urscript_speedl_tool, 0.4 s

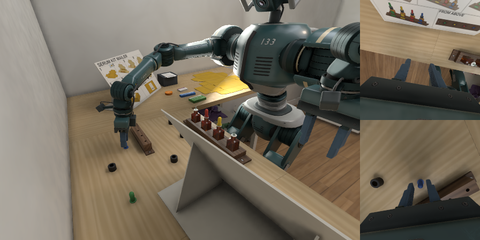R -238 420 589, -15 99 -1, -11 -1 99, 32. L 294 260 325, -1 100 -1, -49 0 87, 47. Base. Camera 454, -2 49 87, 100 4 0

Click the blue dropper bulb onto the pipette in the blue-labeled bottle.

speedl(in_tool([-0.005, 0.000, 0.031, 0.00, 0.00, 0.00]), a=5) # right
rq_move(181) # right
speedl(in_tool([0.000, 0.000, 0.000, 0.00, 0.00, 0.00]), a=5) # left
rq_move(145) # left
set_base([0.000, 0.000, 0.000])
